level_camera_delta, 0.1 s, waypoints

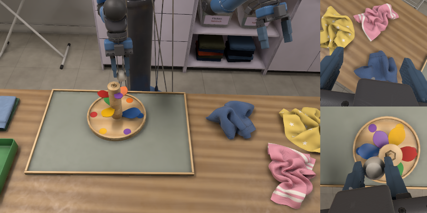R -106 673 725, 8 93 -36, -98 1 -19, 35. L 434 533 763, 29 73 -61, -90 0 -43, 94. Base. Camera 927, 4 76 64, 100 -6 0

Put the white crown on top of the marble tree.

R486497491500506501467 L500500500502500500500
